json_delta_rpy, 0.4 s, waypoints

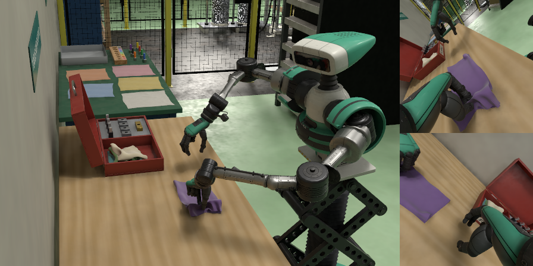R 501 -205 88, 1 0 -100, 99 13 1, 43, tips 15 18 124, 24 76 125, 6 76 125, -10 40 66, -21 39 59. L 549 86 22, -1 -1 -100, 0 100 -1, 0, tips 15 -29 124, 23 -43 123, 6 -43 123, -10 -43 56, -22 -42 50. Base. Camera 960 1474 951, -25 -88 -41, -96 26 2

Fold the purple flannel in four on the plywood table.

{"right": {"position": {"x": -0.7, "y": 0.9, "z": -0.1}, "rotation": {"roll": 0.0, "pitch": 0.0, "yaw": -0.9}, "thumb": {"thumb_x": 0.1, "thumb_y": -0.2, "thumb_z": 0.0}, "index": {"index_x": 0.0, "index_y": -0.2, "index_z": 0.0}, "middle": {"middle_x": 0.0, "middle_y": -0.4, "middle_z": 0.0}, "ring": {"ring_x": -0.2, "ring_y": 0.1, "ring_z": -0.7}, "little": {"little_x": 0.4, "little_y": 0.1, "little_z": -0.8}}, "left": {"position": {"x": -0.1, "y": -4.8, "z": 27.3}, "rotation": {"roll": -0.3, "pitch": -0.2, "yaw": 0.0}, "thumb": {"thumb_x": 3.7, "thumb_y": -33.2, "thumb_z": -13.5}, "index": {"index_x": -4.6, "index_y": 11.9, "index_z": -6.8}, "middle": {"middle_x": -1.6, "middle_y": 11.4, "middle_z": -7.7}, "ring": {"ring_x": -0.1, "ring_y": -0.3, "ring_z": -0.1}, "little": {"little_x": 0.4, "little_y": 0.0, "little_z": 0.0}}, "base": {"forward": 0.0, "left": -0.3, "turn_left": 0.0}}
